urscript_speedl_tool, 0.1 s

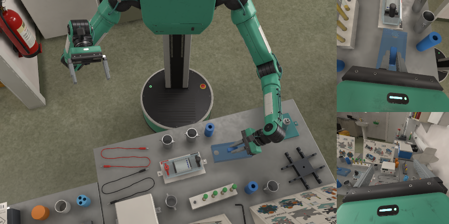R -301 888 572, 28 21 -94, -89 -32 -34, 110. L 273 1274 426, -69 72 -10, -15 0 99, 17. Camera 1361, -2 90 44, 100 2 0

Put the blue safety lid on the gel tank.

speedl(in_tool([0.000, 0.000, 0.000, 0.00, 0.00, 0.00]), a=5) # right
rq_move(0) # right
speedl(in_tool([0.208, 0.077, -0.016, 0.08, 0.00, -0.06]), a=5) # left
rq_move(233) # left
